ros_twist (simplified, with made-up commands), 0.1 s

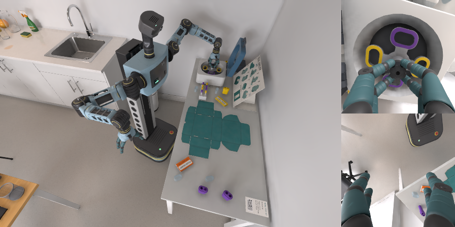R 218 -470 272, 0 0 -100, 34 94 0, 112, tips 19 -66 131, 19 66 131, -19 66 131, -19 -66 131. L 311 604 140, 0 0 -100, -87 -49 0, 10, tips 19 12 130, 19 -14 130, -19 -14 131, -19 14 130. Base. Camera 637 -733 1094, -31 53 -79, 86 50 -1

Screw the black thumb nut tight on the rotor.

right_twist: {linear: {x: 0.000, y: 0.000, z: 0.000}, angular: {x: 0.00, y: 0.00, z: 0.00}}
right_gripper: {position: 0.112}
right_thumb: {thumb_x: 0.000, thumb_y: 0.000, thumb_z: 0.000}
right_index: {index_x: 0.000, index_y: 0.000, index_z: 0.000}
right_middle: {middle_x: 0.000, middle_y: 0.000, middle_z: 0.000}
right_ring: {ring_x: 0.000, ring_y: 0.000, ring_z: 0.000}
left_twist: {linear: {x: 0.000, y: 0.000, z: 0.000}, angular: {x: 0.00, y: 0.00, z: 0.00}}
left_gripper: {position: 0.015}
left_thumb: {thumb_x: 0.001, thumb_y: 0.024, thumb_z: 0.001}
left_index: {index_x: 0.000, index_y: -0.023, index_z: 0.001}
left_middle: {middle_x: 0.000, middle_y: -0.022, middle_z: 0.002}
left_ring: {ring_x: 0.000, ring_y: 0.025, ring_z: 0.001}
cmd_vel: {linear: {x: 0.000, y: 0.000}, angular: {z: 0.00}}
